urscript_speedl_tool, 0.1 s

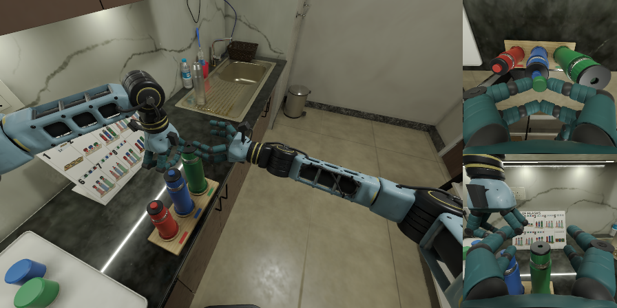R -72 370 403, -92 0 40, 40 0 92, 82, tips 19 -49 131, 19 49 131, -19 48 131, -19 -49 131. L -174 413 343, 1 100 -1, 38 1 92, 15, tips 19 15 109, 19 -16 109, -19 -7 108, -19 6 108. Base. Camera 1545, 0 74 68, 100 0 0

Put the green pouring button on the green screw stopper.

speedl(in_tool([-0.001, 0.004, -0.002, 0.00, 0.00, 0.00]), a=5) # right
rq_move(68) # right
set_thumb([0.000, 0.000, 0.000]) # right
set_index([0.000, 0.000, 0.000]) # right
set_middle([0.000, 0.000, 0.000]) # right
set_ring([0.000, 0.000, 0.000]) # right
speedl(in_tool([-0.049, 0.201, 0.034, 0.03, -0.04, 0.04]), a=5) # left
rq_move(255) # left
set_thumb([0.000, 0.000, 0.000]) # left
set_index([0.000, 0.000, 0.000]) # left
set_middle([0.000, 0.000, 0.000]) # left
set_ring([0.000, 0.000, 0.000]) # left
set_base([0.000, 0.000, 0.00])
